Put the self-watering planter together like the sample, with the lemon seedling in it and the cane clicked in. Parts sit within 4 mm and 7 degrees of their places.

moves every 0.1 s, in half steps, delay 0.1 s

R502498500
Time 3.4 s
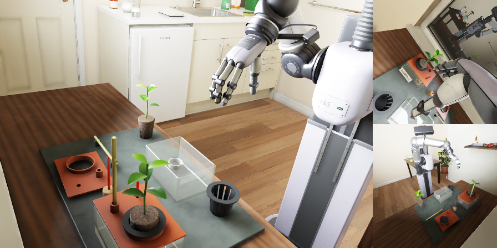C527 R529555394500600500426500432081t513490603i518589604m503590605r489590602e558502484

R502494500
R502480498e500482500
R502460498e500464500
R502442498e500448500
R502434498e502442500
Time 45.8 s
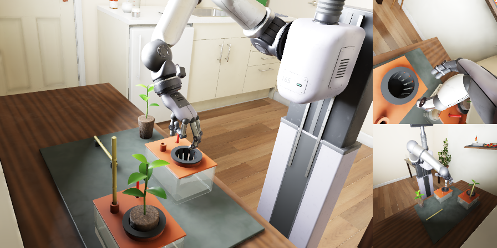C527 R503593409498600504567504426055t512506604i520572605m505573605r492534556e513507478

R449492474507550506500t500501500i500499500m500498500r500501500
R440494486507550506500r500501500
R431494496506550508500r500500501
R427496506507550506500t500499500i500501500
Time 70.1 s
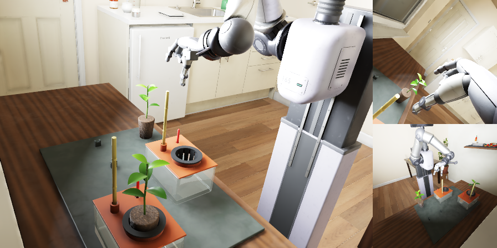C527 R500559438468591527454460579049t513496605i513580606m505537563r492534556e542487468

R550508550471536518500e507476541
R538506550473534520500t500502500i500496500
R528504547474534523500t500512502i500485501m500500498r500500498
R520502546474534523500t500501500i500498500m500500499r500500499
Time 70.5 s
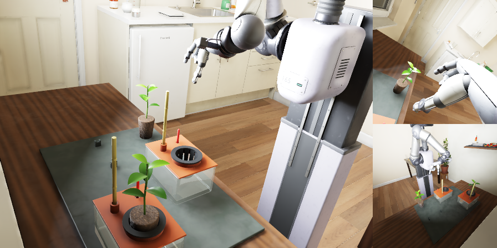C527 R507561446463591519474470592046t513499605i513577606m505537563r492534556e544484474

R516502545476534525500t500499499i500505499m500500501r500500501e511486531
R510508545477532528500m500500501r500500501e497492532
R503516548479532530500e483498529
R495534550481532530500e476504517
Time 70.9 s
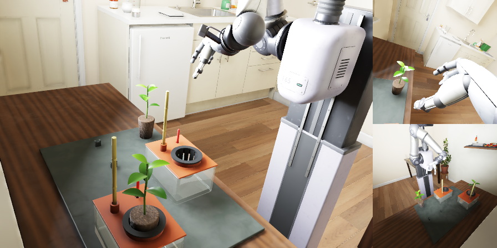C527 R510561453453587514495481598045t513500605i513579605m505537562r492534556e544482479

R487554555483530531500e476510497
R479578555487528532500
R471598553489526528500
R464614549492522525500
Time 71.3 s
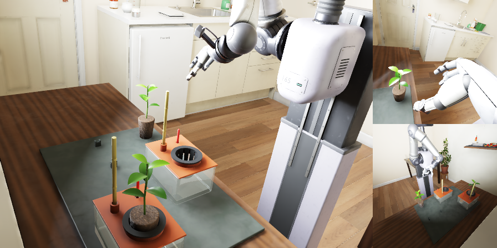C527 R507568461442580515512491599046t513499605i513580605m505537562r492534556e541483479

R459620546494518519500
R458624542496512518500
R456624539497510514500
R457624537497508512500
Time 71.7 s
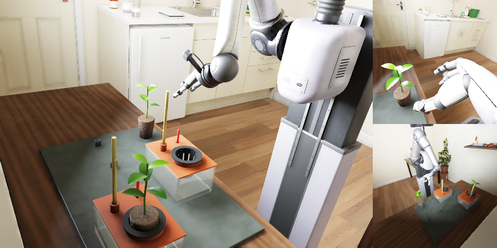C527 R499590470433572519525497597046t513499604i513580605m505537562r492534556e531496465

R455622537497508512500
R456612533500508510500
R461592528500506508500
R471564518
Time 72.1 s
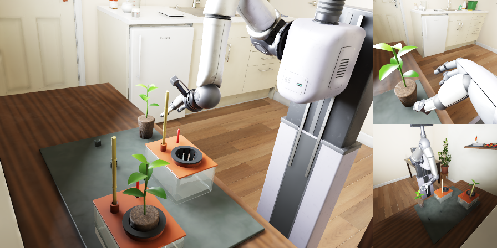C527 R493607475430568522529500596046t513499604i513580605m505537562r492534556e524508458

R485536511
hold
hold
hold
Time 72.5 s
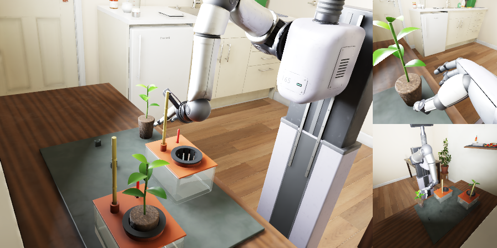C527 R489616477429567523530500595046t513499604i513580605m505537562r492534556e521516456

hold
R483504504
R463510510
R452514512
R452514514
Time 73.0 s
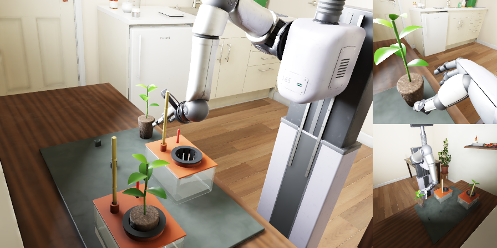C527 R485616478429567523531500595046t513499604i513580605m505537562r492534556e519518457

R458512511
R464510512
R475506509
hold
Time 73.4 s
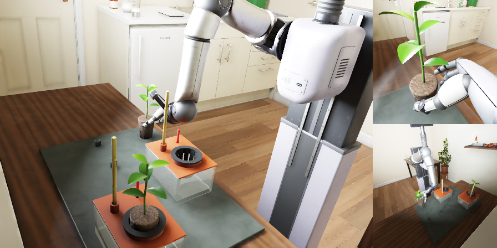C527 R478619480430567523531500595046t513499604i513580605m505537562r492534556e516520459

hold
hold
hold
Rt500508500i500490500
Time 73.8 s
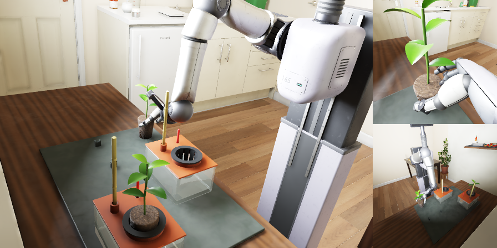C527 R477619481429567523530500595046t513499604i513580605m505537562r492534556e516520459

R502500498t500512500i500487500
Rt500511500i500493500
Rt499500500i500495500
Rt500501500i500496500
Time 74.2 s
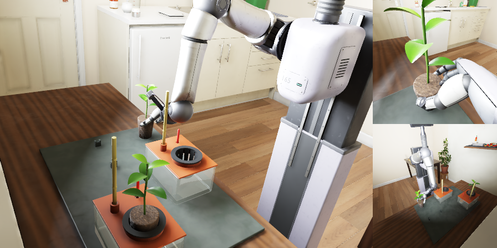C527 R477619480429567523530500595034t513507605i513571605m505537562r492534556e516521459

Rt500506500i500491500m500500497r500500498
Rt500508500
Rt500509500i500491500r500500497
R504480499500498500500i501491499m500500497
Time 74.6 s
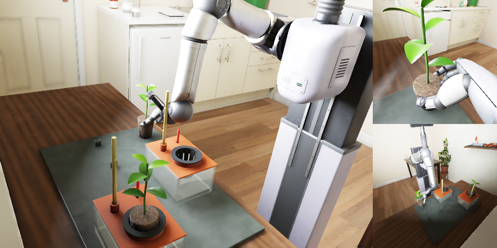C527 R477619481429567523530500595033t513507605i513569605m505537560r492534554e516521459

R511448496r500500498
R529416490500496502500t501509499m500500497r500500498e541420509
R555396482500494502500m500500497r500500498
R582394474500490502500
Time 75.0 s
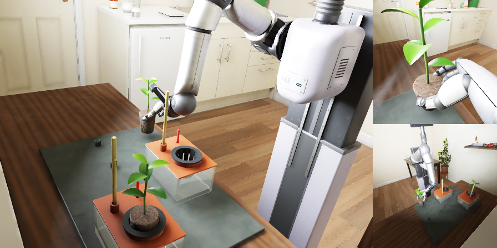C527 R481609479429567521528500596033t512507604i513568605m505537556r492534551e521511460

R602406466500486500500t501509500m500500498r500500498
R613424454500482500500
R616438440500476500500m500501498r500501498
R612454425502472500500e562462490
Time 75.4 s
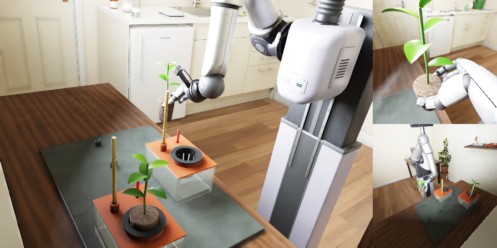C527 R497595472427567513519501598032t512507605i513568605m505537554r492534549e533497461

R602468406502466500500e543482483
R587480391500462500500e517504479
R567488376500462500500r500501499e501518476
R545490365500464500500e483532476
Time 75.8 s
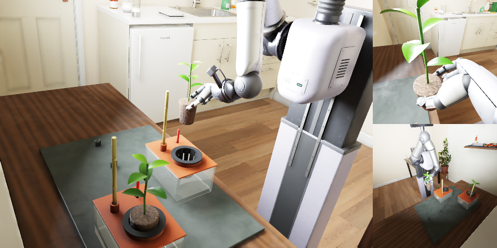C527 R511591458426567501502500600033t512507605i513568605m505538553r492535548e539495459

R522490359500468500500e486536472
R500488356498474500500e480540473
R483488361498478500500e480544473
R475494375498484500500e484544472
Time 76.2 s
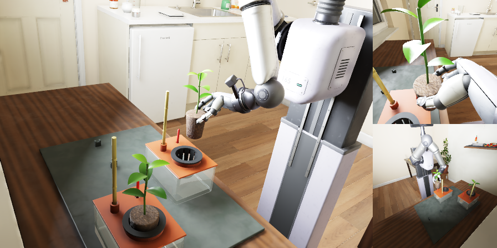C527 R514590432427567488484500599033t512507605i513568605m505538553r492536547e535502453

R474508400500488500500e486546470
R481514432500492500500e487542476
R490512463
hold
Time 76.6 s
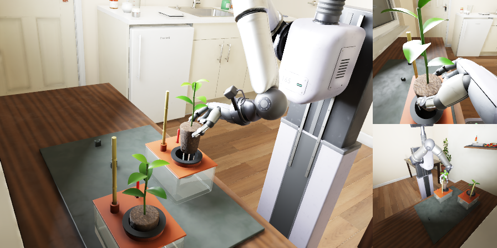C527 R510591419428567484479500598033t512507605i513568605m505538553r492536547e534508450

hold
hold
hold
R502518502501498506500e492522490
R503538503504498509500e486544480
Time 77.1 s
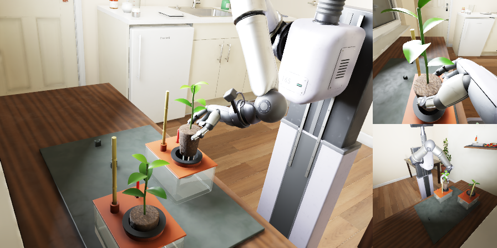C527 R510591418428567483478501598033t512507605i513568605m505538553r492536547e533510449

R503554503504500509500e487556475
R502558500e491554475
R502552500e492546482
R502542500e491540488
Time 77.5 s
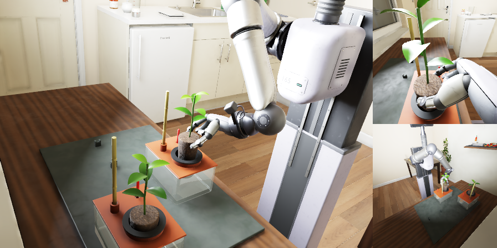C527 R510600419425564485478498598033t512507605i513568605m505538553r492536547e531519445

R502534502e485536494
R502528500e484534498
R502518500
R502510500t502509500r500501499
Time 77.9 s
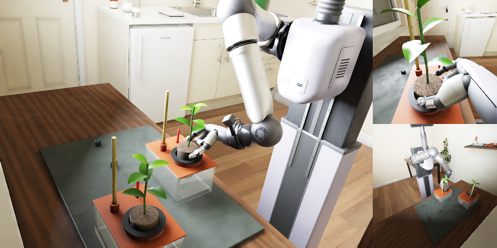C527 R510606419425564485478498598033t512507605i513568605m505538553r492536547e529524444

hold
hold
hold
hold
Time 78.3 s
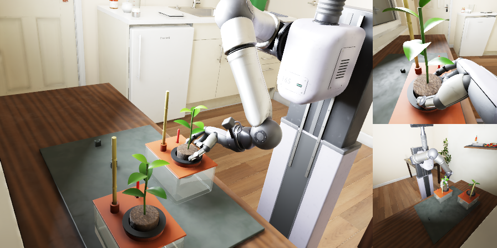C527 R510606419425564484478498598033t514507605i513568605m505538553r492537547e529525444

hold
hold
hold
Rt499508499
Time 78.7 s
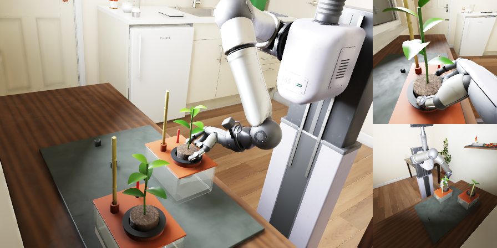C527 R510606419425564484478498598033t514507605i513568605m505538553r492537546e529525444

hold
hold
hold
R500500502t499506500i500494500
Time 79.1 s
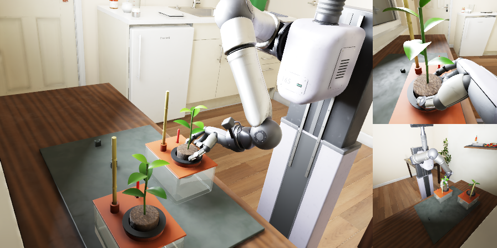C527 R510606419425564484478498598033t514507604i513568605m505538553r492537546e529525444

Rt500502500i500498500
Rt500499500i500501500
Rt500498500i500502500
Rt500497500i501503500
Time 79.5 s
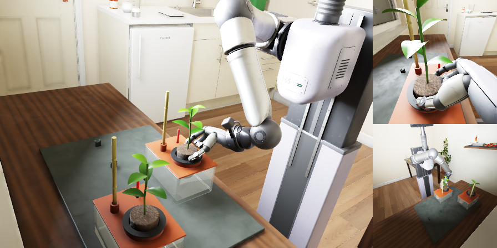C527 R510606419425564484478498598035t514506604i512569605m505538553r492537546e528525444

Rt500496500i501504500
Rt499491500i500510500m500499504r500499504
Rt498490500m500500505
Rt498492499m500500505r500499504
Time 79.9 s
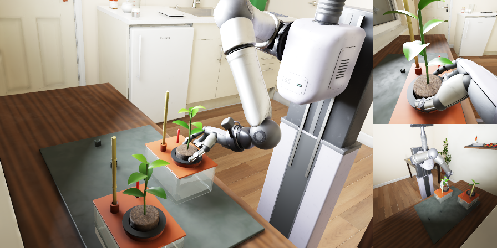C527 R510606419425564484478498598048t514498605i513578605m505537556r492536549e528525444

Rt499500500i500501500m500500505r500499504
R502498498t500503500m500499504r500499504
R502494498t500504500m500499504r500499504
R508488502
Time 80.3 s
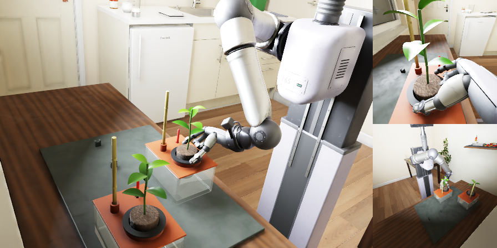C527 R510606419425564485478498598048t513498604i513580605m505537561r492534554e529525444

R531480507
R558472515500498500500
R582466527500494502500
R589464541500486502500
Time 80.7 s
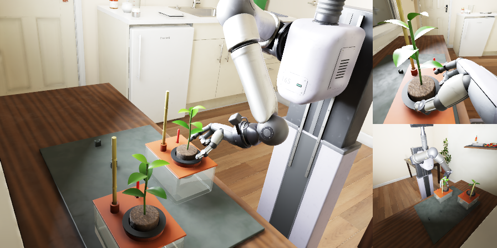C527 R517603421425564484477498597046t513499604i513580605m505536562r492534555e530522444

R578464555500474500500
R561466565500466500500
R543470563500464500500
R531476554500470500500
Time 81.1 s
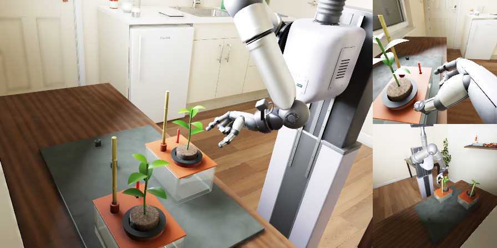C527 R528597430428564471461498592046t513499604i513580605m505536562r492534555e533514446

R519484535502480500500
hold
hold
hold
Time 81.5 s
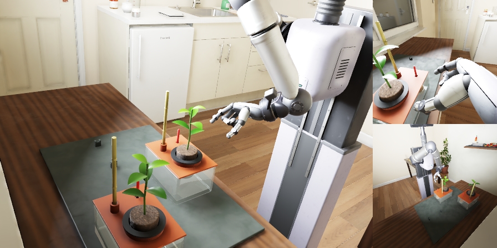C527 R531595434431564465453498588046t513499604i513580605m505536562r492534555e534512447

hold
hold
hold
hold
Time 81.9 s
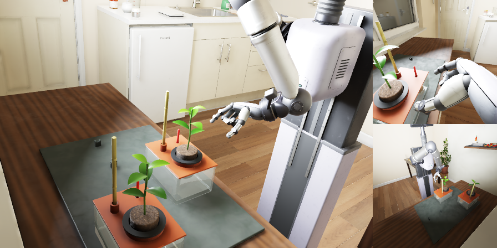C527 R531595434431564466453497588046t513499604i513580605m505536562r492534555e534512447

hold
hold
hold
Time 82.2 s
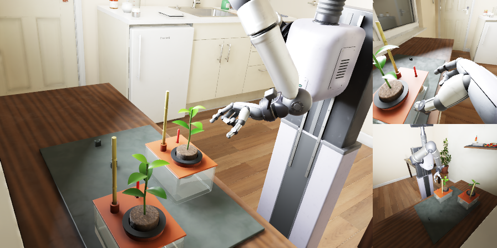C527 R531595434431564466453497588046t513499604i513580605m505536562r492534555e534512447

R502498500
done
